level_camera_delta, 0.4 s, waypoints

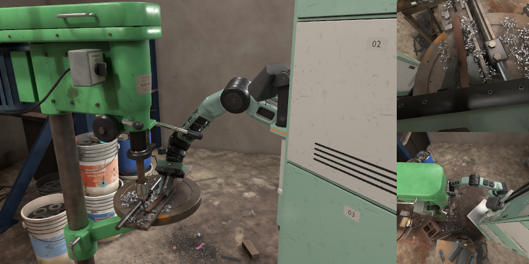R -148 592 1068, -28 67 -68, -92 0 38, 17. Camera 627, -1 31 95, 100 2 0

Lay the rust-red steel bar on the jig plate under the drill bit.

R496499489500499500483
